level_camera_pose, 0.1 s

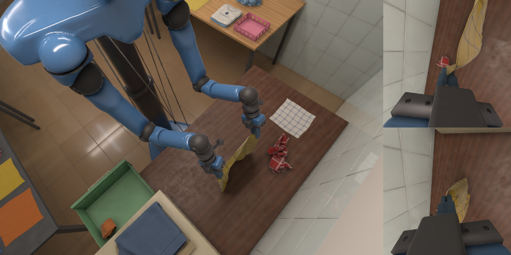R 51 892 179, 36 86 -36, -82 47 33, 2. L 238 892 365, 26 86 -44, -66 49 57, 6. Base. Camera 1232, -8 90 42, 100 8 0
R513723295536586464418547533002 L559723341526586456434549557006 B500500500

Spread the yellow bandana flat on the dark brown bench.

R513723295536586464418547533005 L559723341526586456434549557004
